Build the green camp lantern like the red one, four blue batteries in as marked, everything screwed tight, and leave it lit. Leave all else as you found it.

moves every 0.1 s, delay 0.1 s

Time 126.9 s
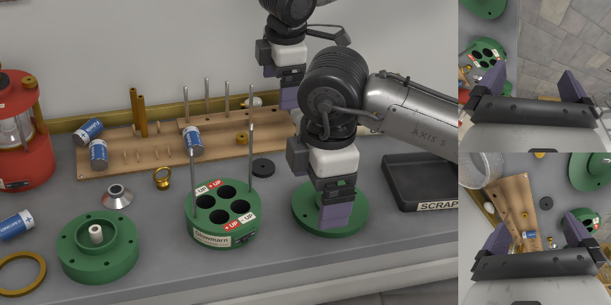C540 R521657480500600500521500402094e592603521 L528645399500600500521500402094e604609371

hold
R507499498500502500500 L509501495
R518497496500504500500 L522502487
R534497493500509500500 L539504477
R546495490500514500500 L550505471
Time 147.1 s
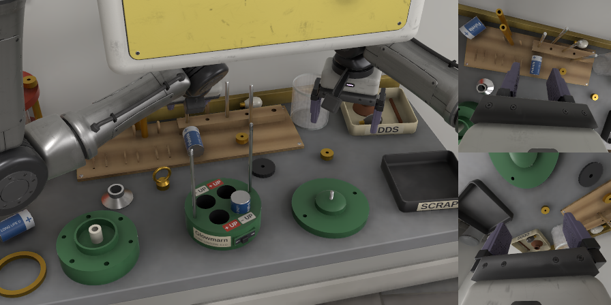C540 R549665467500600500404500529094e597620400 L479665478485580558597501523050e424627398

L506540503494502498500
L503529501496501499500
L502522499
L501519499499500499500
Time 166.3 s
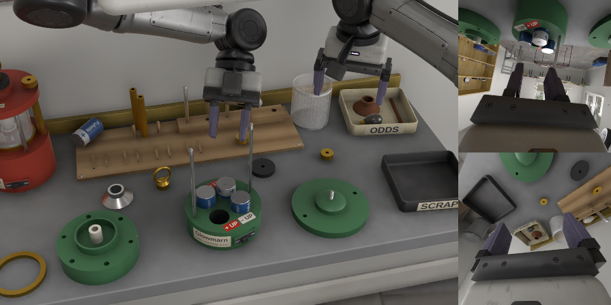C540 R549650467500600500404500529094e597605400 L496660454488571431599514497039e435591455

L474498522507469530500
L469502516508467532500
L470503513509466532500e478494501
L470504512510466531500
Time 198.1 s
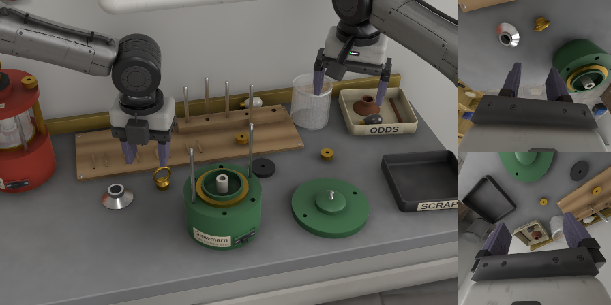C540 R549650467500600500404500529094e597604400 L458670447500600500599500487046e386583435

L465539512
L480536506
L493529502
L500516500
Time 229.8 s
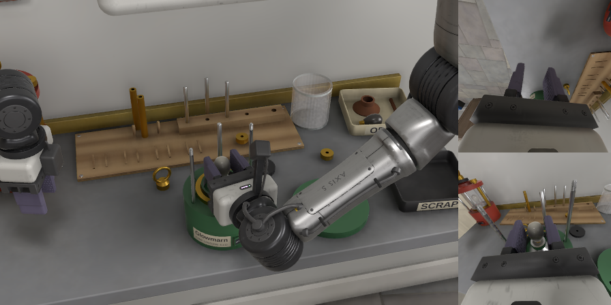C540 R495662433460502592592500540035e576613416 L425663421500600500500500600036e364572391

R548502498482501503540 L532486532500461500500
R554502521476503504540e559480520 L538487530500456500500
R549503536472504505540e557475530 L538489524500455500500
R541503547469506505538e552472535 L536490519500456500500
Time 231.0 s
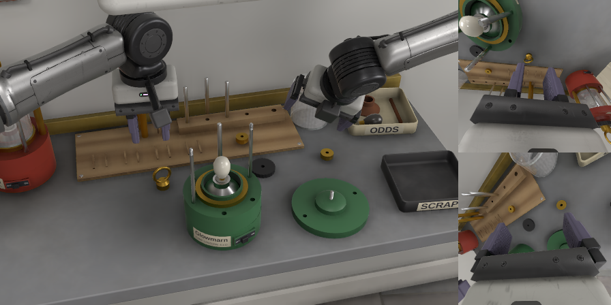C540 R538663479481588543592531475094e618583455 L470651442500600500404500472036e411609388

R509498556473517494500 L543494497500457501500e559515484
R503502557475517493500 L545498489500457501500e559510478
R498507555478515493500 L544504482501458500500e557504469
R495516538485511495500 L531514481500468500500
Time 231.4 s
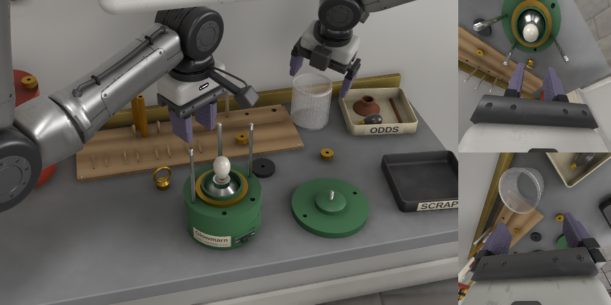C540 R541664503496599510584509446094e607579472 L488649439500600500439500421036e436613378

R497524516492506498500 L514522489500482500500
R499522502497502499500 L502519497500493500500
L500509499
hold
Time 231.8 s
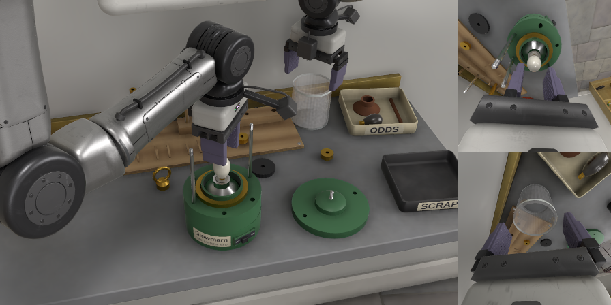C540 R540671510500600499579500439094e600582475 L494656435499600499460499408036e441613373

R501500500
R500501499
L500506501
L501514501500500500485
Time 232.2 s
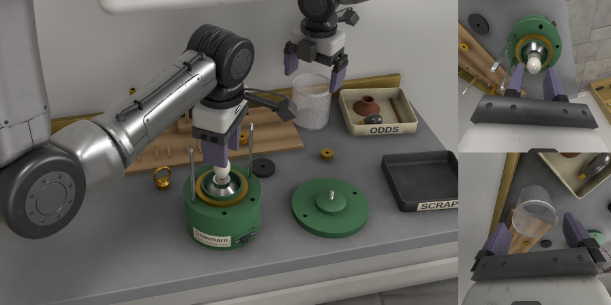C540 R540672510500600500579500439094e600582475 L494657435500600500460499408036e441613374

L501514501
hold
hold
L500500500500500500493
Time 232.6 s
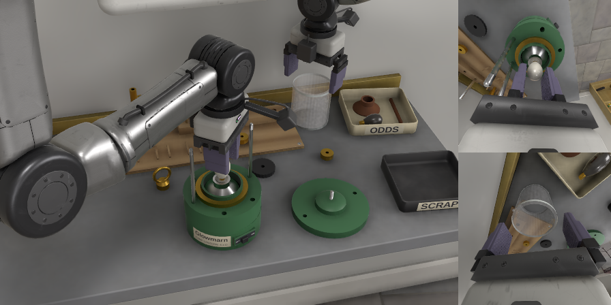C540 R540672510500600500579500439094e600582475 L494661436500600499460499408025e441613374

hold
hold
hold
hold
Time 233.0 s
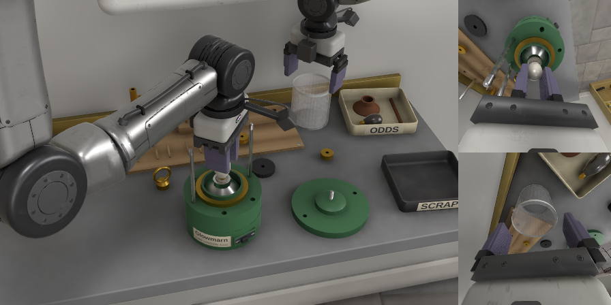C540 R540672510500600500579500439094e600582475 L494661436500600499460499408024e441613374

hold
L500499500500524500500e481502516
L500499500500549500500
L498500501500559500500
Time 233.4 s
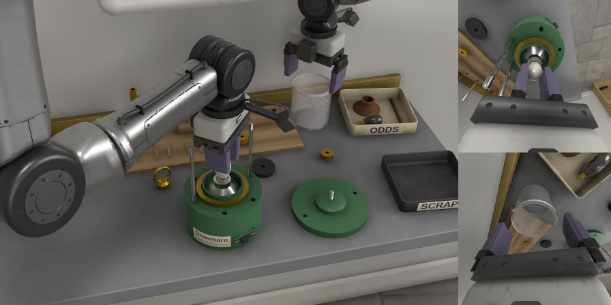C540 R541672510500600500579500439094e600582475 L495661435499600500440499420024e435613380

L500500500500560500500e467499539
L500500500500560500500
L499500501500560500500
L499500500499560500500
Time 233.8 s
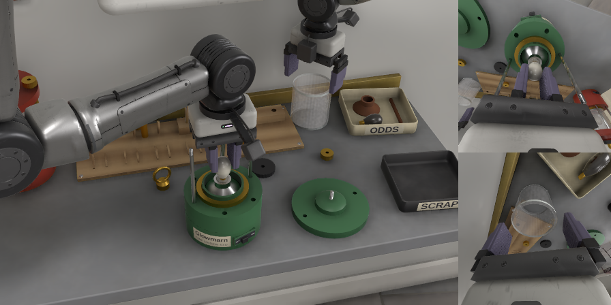C540 R540672510500600500579500439094e600582475 L495661436499600501400499495024e423612397

L500500500499560500500e480491544
L500500500500559500500
L500499501500559500500
L500499500500559500500
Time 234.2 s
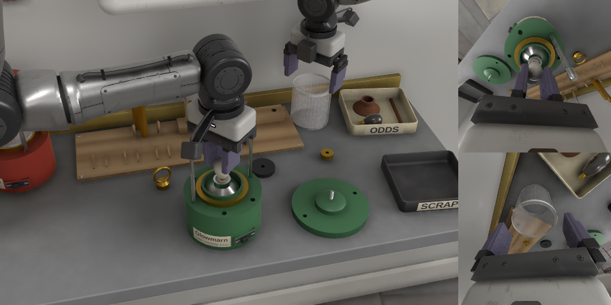C540 R540672510500600500579500439094e600582475 L494661435500600501433500574024e416608415

L500500501500560500500e492484544
L499500500500560500500
L500499501500560500500
L500499500500559500500
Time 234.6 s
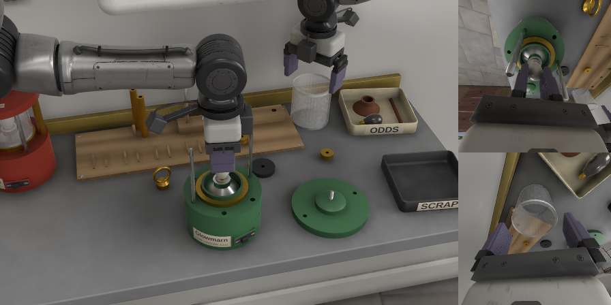C540 R540672510500600500579500439094e600582475 L494661435500600500514500599024e413601432

L500500500500559500500
L500500501500559500500e509476542
L501500501500560500500
L500499501500560500500
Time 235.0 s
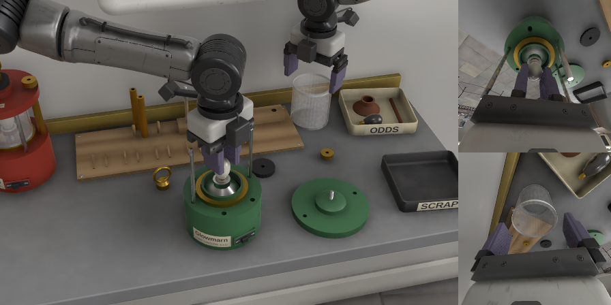C540 R540672510500600500579500439094e600582475 L494661436500600500585500553024e417591450

L500499500500559500500
L501500500500559500500
L501500500500559500500
L501500500500559500500
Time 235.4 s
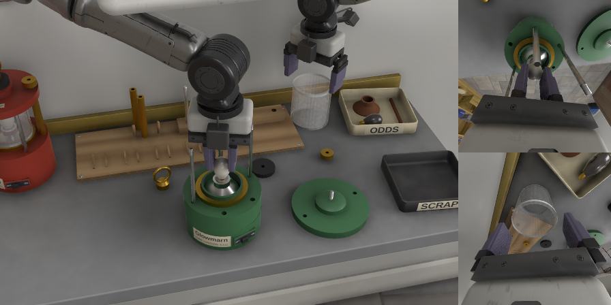C540 R540672510500600500579500439094e600582475 L494662436500600500595500468024e426580464

L500500500500558500500e519481519
L500500500500557500500e507493507
L500499499500556500500e505496504
L500500499500558500500
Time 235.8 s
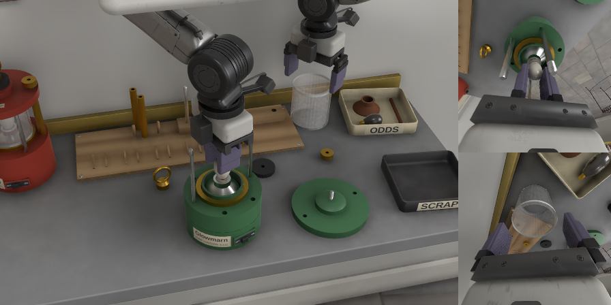C540 R540672510500600500579500439094e600582475 L494662436500600500539500408024e432575470

L501500500500557500500e530475519
L500500501500540500500
L500500500500517500500
hold
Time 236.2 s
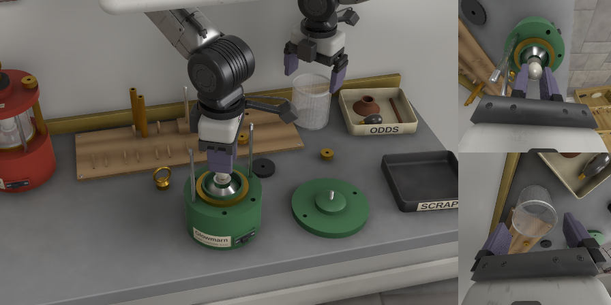C540 R541672510500600500579500439094e600582475 L494662436500600500473500404024e441567475

hold
L500499500500499500510
L500499500500499500508
hold
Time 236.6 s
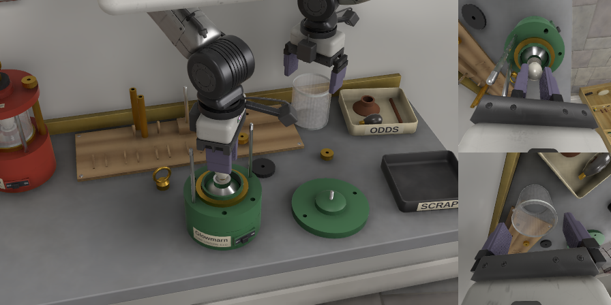C540 R540672510500600500579500439094e600582475 L494662436500600500473500404024e441567475

L500500500
hold
hold
L500500500500499500503
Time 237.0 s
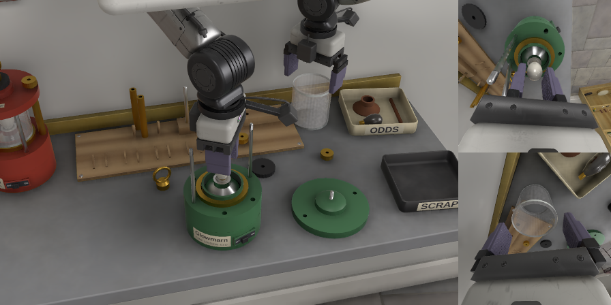C540 R540672510500600500579500439094e600582475 L494661436500600500473500404032e441567475

L500499500500482500500
L500499500500459500500e461531476
L499499499500446500500e446548458
L497501499500443500500e454544455
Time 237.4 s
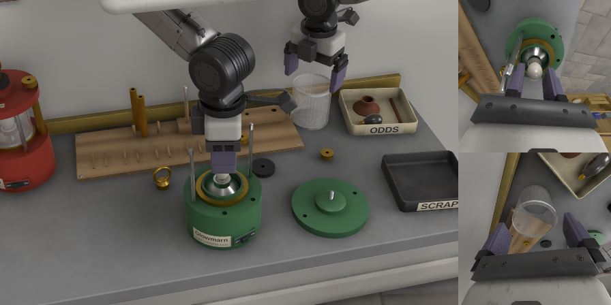C540 R540672510500600500579500439094e600582475 L494661436500600499521499402035e428578466

L499501501501443500500
L501500502501443500500
L500500500500444500500
L499500499500444500500
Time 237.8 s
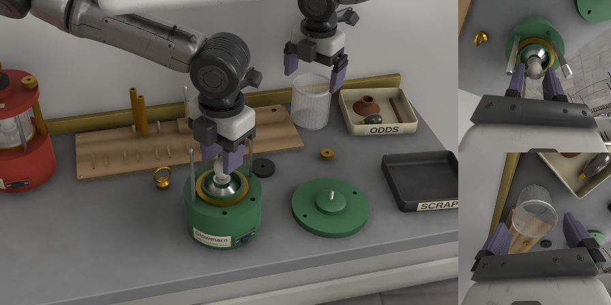C540 R540672510500600500579500439094e600582475 L494661436500600499587500450035e418590451

L500500500501443500500
L501500500501443500500
L500501500500443500500
L500501500500444500500
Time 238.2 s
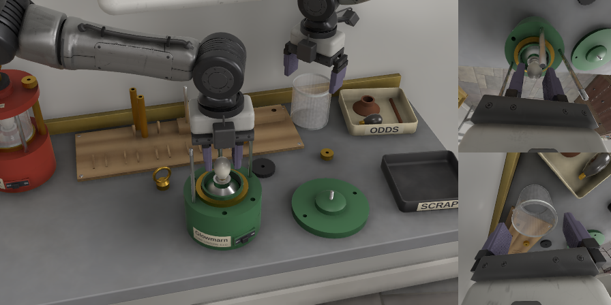C540 R540672510500600500579500439094e600582475 L494661436500600500595500531035e414600435

L500500500500444500500
L500500500500443500500
L500500500500443500500
L500500500501444500500
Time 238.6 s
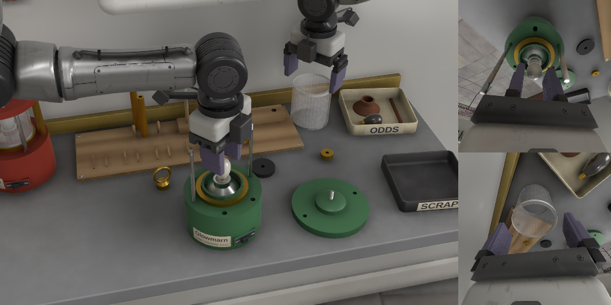C540 R540672510500600500579500439094e600582475 L494661436500600499540500591035e415607418

L500500500501444500500
L500500500500443500500
L500500500500443500500
L501500500500444500500
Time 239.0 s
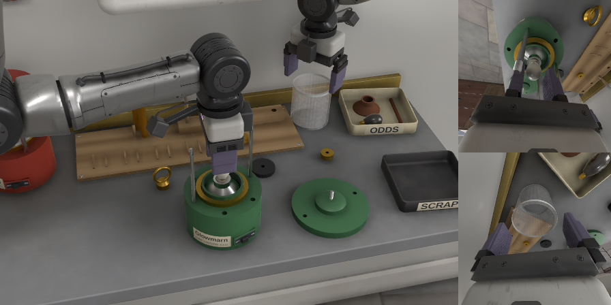C540 R540672510500600500579500439094e600582475 L494661436500600500459500591035e420611401

L501500500500444500500
L500500500500444500500
L500500500500444500500
L500500500500443501500
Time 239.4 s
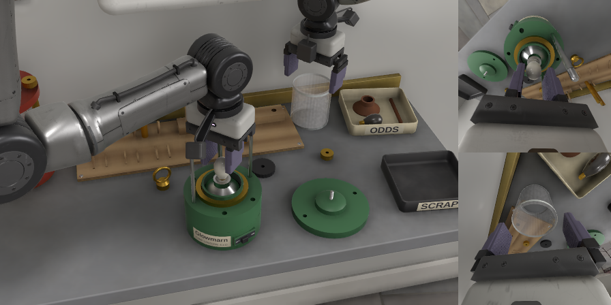C540 R540672510500600500579500439094e600582475 L494661436501600500405501532035e431613384

L500500500500443501500
L501500500501444500500
L500500500501444500500e538493469
L500500500500444500500
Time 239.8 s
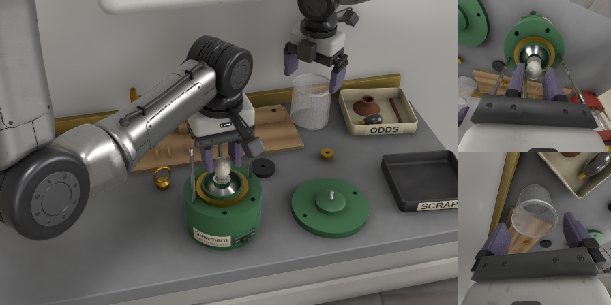C540 R540672510500600500579500439094e600582475 L494661436500600500413500451035e446611369

L500500500500443500500
L501500500500443501497e545486478
L501499500500444501500
L500499500501446501500e527490490
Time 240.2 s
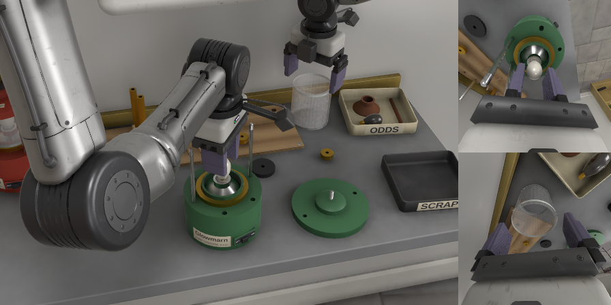C540 R540672510500600500579500439094e600582475 L494661436500600499478499402032e466606360

L500500500501463500488e507497497
L499500501500484500500
hold
hold
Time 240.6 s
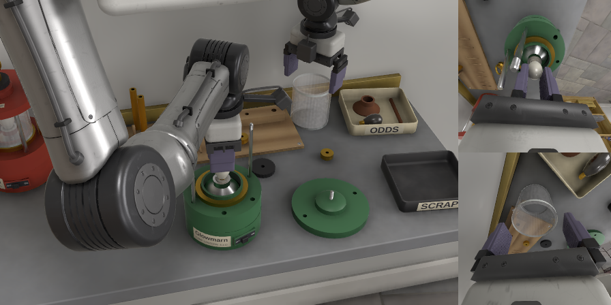C540 R540672510500600500579500439094e600582475 L494661436500600499513499401023e468605359

L500500500501501500494
hold
hold
L500500501500525500500e477509508
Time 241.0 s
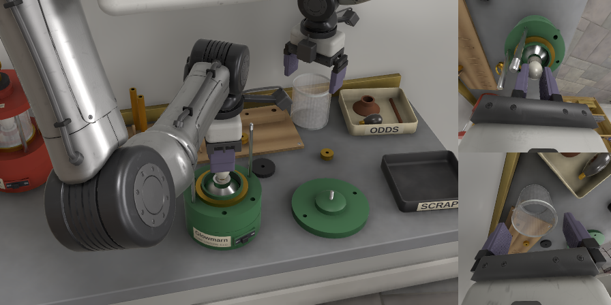C540 R540672510500600500579500439094e600582475 L494661436500600500512500401023e468605359

L500499501500549500500
L499499501500559500500e450517523
L501500501500560500500
L500500501500561500500
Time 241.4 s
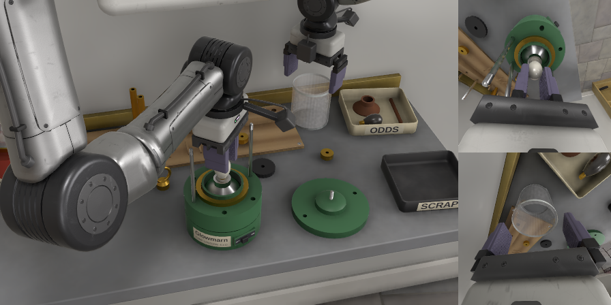C540 R540672510500600500579500439094e600582475 L494661436500600500439500421023e449611368

L500500501500561500500e456508534
L500500500500560500500
L501500500499560500500
L501500500499561500500
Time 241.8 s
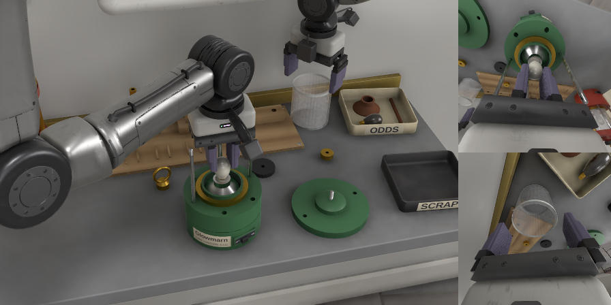C540 R540672510500600500579500439094e600582475 L494661436500600500400500496023e433613382

L501500500500561500500e468498543
L500500500500560500500
L500500500500560500500
L501499499500560500500
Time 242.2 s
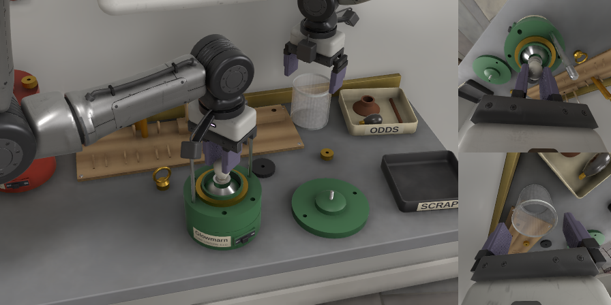C540 R540672510500600500579500439094e600582475 L495662436500600500434500575023e421612400

L501499499500561500500
L500500500500560500500
L500500500500560500500
L500499500500560500500
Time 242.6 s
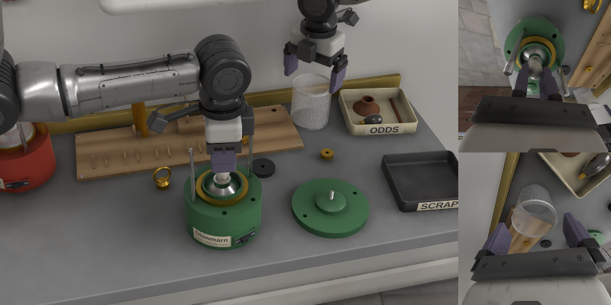C540 R540672510500600500579500439094e600582475 L495662435500600500517500599023e415607417

L500499500500560500500
L500499500500560500500
L500500500500560500500
L500500500500560500500e504478544
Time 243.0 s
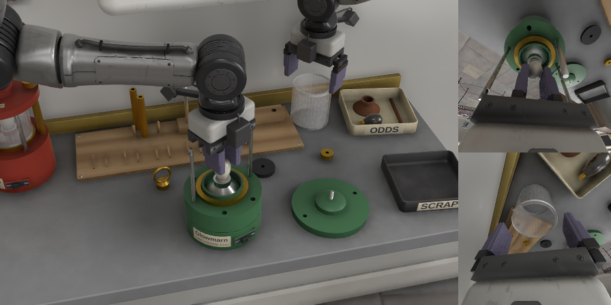C540 R540672510500600500579500439094e600582475 L495662435501600500587500550023e414600435

L499499500500559500500
L499499500500559500500
L500499500500560500500
L500500500500560500500
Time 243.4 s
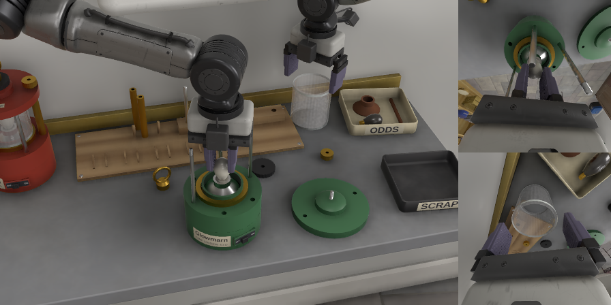C540 R540672510500600500579500439094e600582475 L494662435500600500594500465023e418590452

L500500501500560500500
L500499500500560500500
L500499501500560500500
L500500501500559500500
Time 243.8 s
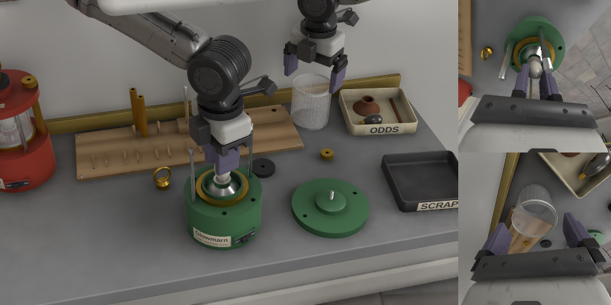C540 R540672510500600500579500439094e600582475 L494662435500600500532500405023e429578467

L500500501500555500500
L500499500500535500500
L500499500500513500500
hold
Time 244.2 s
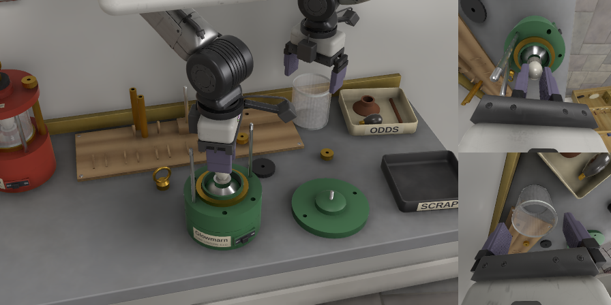C540 R540672510500600500579500439094e600582475 L494662436500600500480500402023e438569474

hold
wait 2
L500500500500500500510
L500500500500500500509
hold
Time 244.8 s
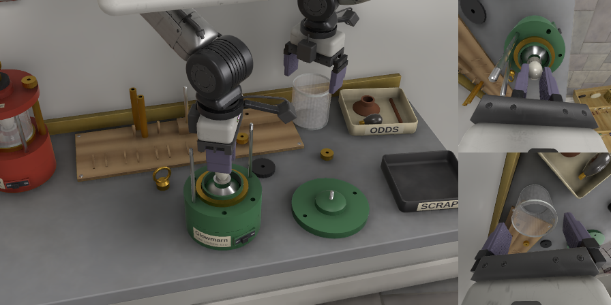C540 R540672510500600500579500439094e600582475 L494662436500600500480500402025e438570474

hold
L500500500500497500500
L500499500500479500503e484514489
L501499500500457500500e463533472
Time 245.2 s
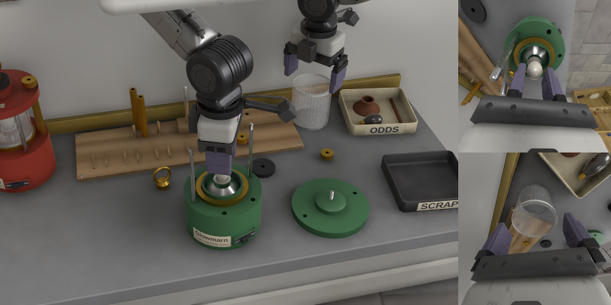C540 R541672510500600500579500439094e600582475 L494661436500600500492500400032e435572472

L500499499500445500500
L499500499500443500500e468533464
L500500501500443500500
L499501500500443500500
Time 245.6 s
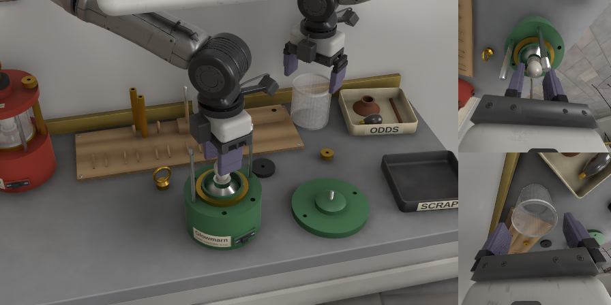C540 R540672510500600500579500439094e600582475 L494661436500600499567499426035e421586457

L500501500500443500500
L500500500500443500500
L500500500501442500500
L500500500501443501500
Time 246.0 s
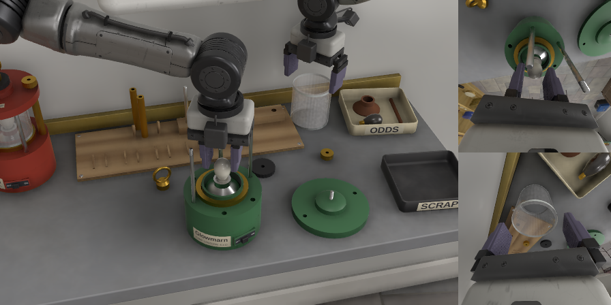C540 R540672510500600500579500439094e600582475 L494661436500600500600500501035e415596442

L500500499500443500500
L500500500500443500500
L500500500500443500500
L500501500500443500500
